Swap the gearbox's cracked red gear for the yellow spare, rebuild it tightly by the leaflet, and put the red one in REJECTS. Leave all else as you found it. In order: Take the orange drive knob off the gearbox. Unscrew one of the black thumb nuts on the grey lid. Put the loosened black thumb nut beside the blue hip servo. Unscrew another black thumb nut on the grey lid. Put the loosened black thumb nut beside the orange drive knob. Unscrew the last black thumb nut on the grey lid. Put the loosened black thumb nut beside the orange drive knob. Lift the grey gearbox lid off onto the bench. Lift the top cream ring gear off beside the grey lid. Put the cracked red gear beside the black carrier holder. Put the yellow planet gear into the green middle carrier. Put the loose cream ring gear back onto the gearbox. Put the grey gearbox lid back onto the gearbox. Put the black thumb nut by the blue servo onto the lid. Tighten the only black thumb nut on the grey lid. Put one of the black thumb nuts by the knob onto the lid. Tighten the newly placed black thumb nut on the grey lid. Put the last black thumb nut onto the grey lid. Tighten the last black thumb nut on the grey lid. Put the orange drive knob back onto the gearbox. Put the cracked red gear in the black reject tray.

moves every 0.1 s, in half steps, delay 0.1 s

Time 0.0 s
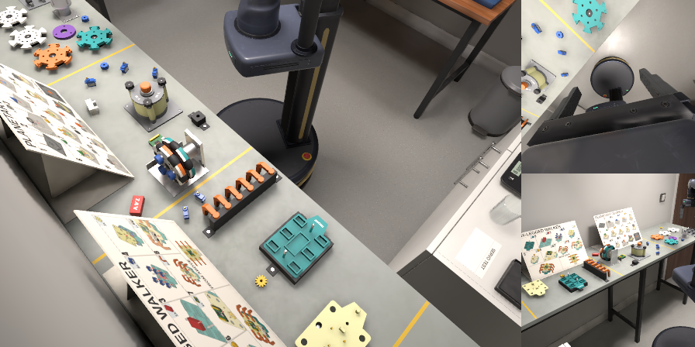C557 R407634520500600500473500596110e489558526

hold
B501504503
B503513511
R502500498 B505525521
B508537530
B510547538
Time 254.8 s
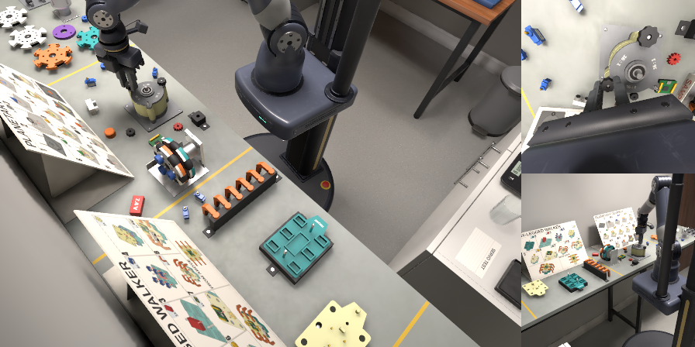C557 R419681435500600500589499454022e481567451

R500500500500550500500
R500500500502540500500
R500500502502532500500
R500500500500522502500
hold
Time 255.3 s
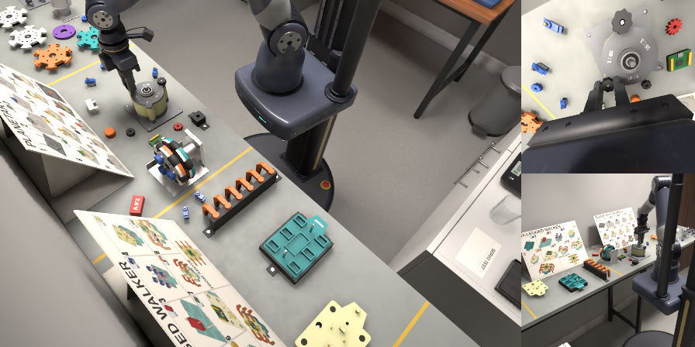C557 R419681435500600500565500424022e481568451

hold
R500500502500504500514
hold
hold
hold
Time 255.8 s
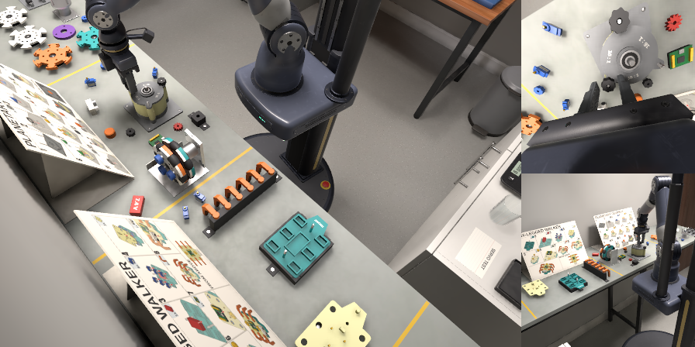C557 R419681435500600500563500422036e481567451

R502498500
R502492500
R500482500
R500470500500498500500
R502462498500494500500
R503468485500474500500
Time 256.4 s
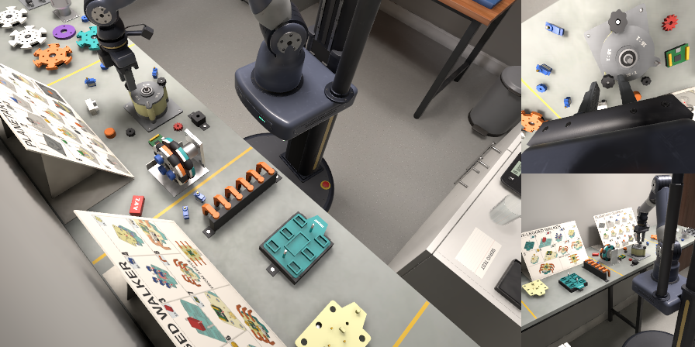C557 R419677435500600500563500423036e483566451

R503480473500448500500
R503492467500422500500
R503498467500404500500
R503502467500396500500
R504504469500394498500
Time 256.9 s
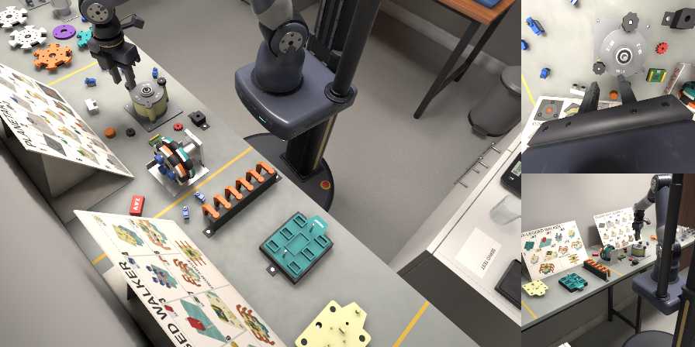C557 R419672429500600500592500460036e485565449

R502508471500392498500
R502508471498392500500
R502510471498392500500
R504512471500390500500
R503514473500392500500
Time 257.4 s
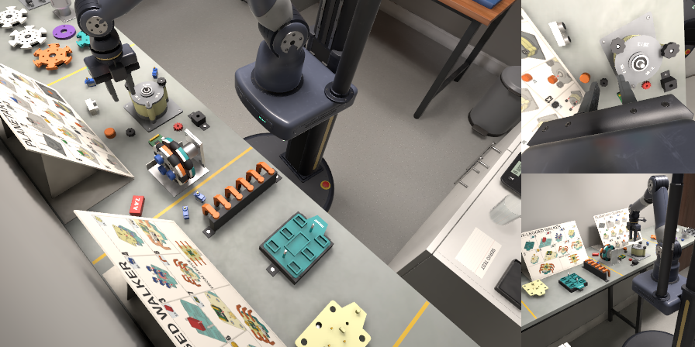C557 R420675419500600500575500566036e483567445

R503516475500392500500
R503518477500394500500
R503520477500394500500
R502522479500392500500
R503526483500396500500
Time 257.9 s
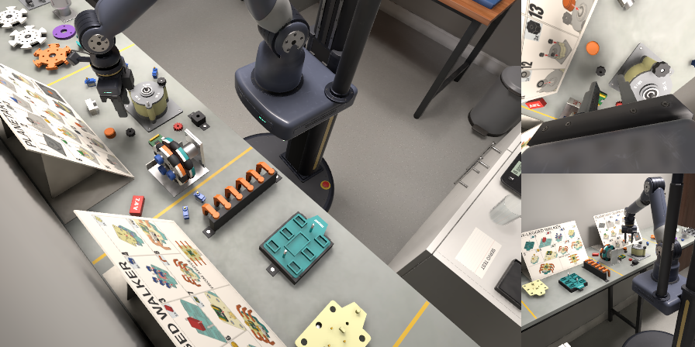C557 R421680412500600500482500598036e481569441

R503528487500408500500
R502530489500424500500
R501530494500450500500
R502528498500474500500
R502518500
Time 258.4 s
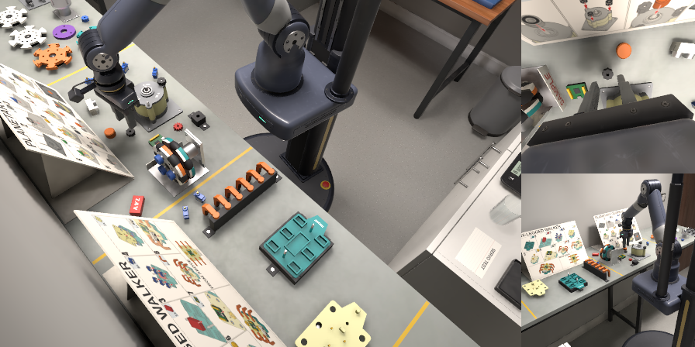C557 R421687408500600500420500560036e477573437

R500508502
R500502502
hold
hold
R502504502
R502510502
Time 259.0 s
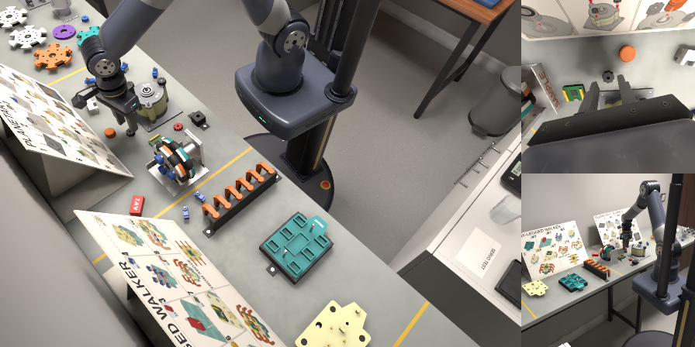C557 R421691408500600500416500554036e475574436

R500522502
R500530502
R500528502
R500520502
R502512502
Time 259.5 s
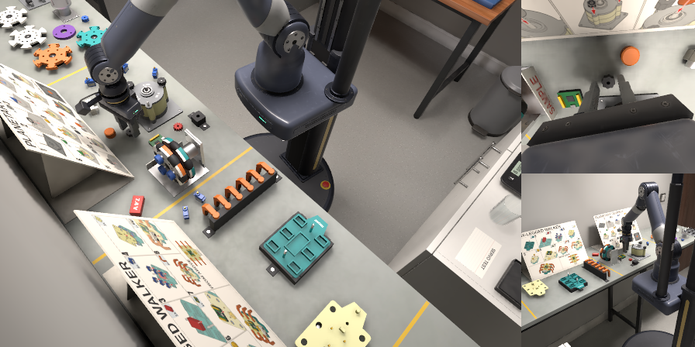C557 R421697408500600500416500554036e472577435

R500504500500498500464
R500500500
hold
hold
hold
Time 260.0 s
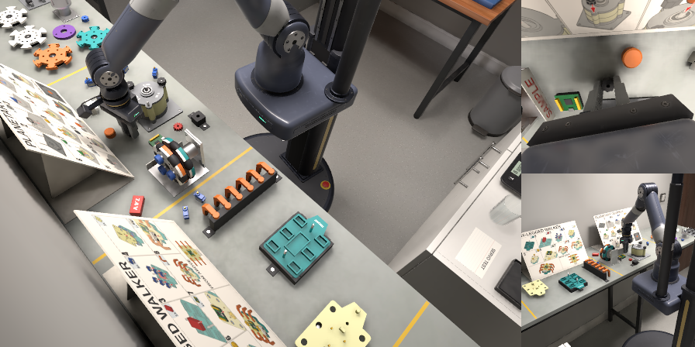C557 R421699408500600500416500554022e471578434

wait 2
R500492502
R500484502498498500500
R502470502498484500500
R505456503500464500500
R505452505502436500500
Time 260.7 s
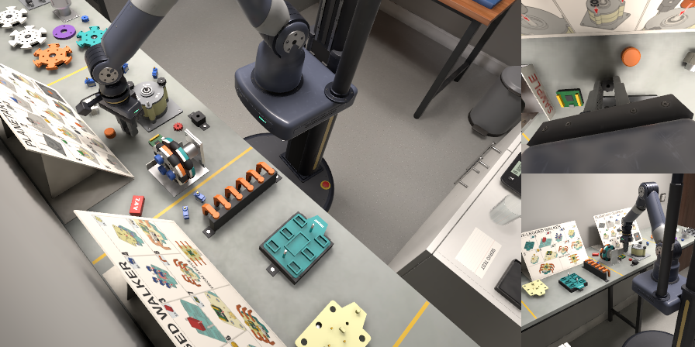C557 R421695408500600500413500549022e473576436

R508454507500412500500
R510456508500402500500
R513458512500400500500
R515462513500398500500
R518464517500398500500
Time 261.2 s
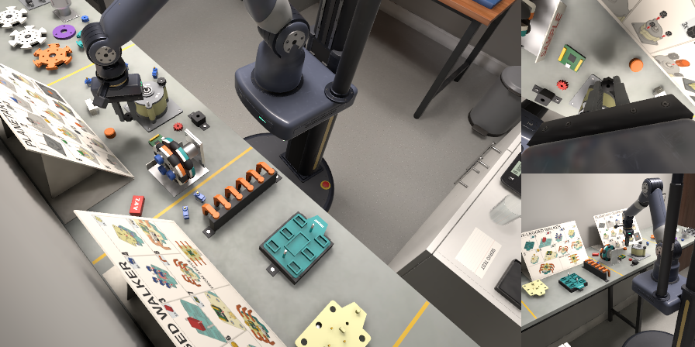C557 R423683410500600500404500472022e481570440

R520464518502400500500
R520466518502400500500
R523470520500400500500
R525472521500406498500
R527476523500422498500
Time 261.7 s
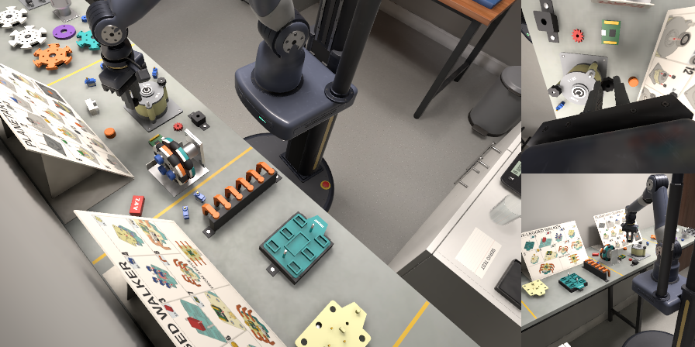C557 R429674414500600500469500405022e489565445

R525484523500438500500
R520498518500462500500
R513510512500484500500
R507512505500494500500
R502506502
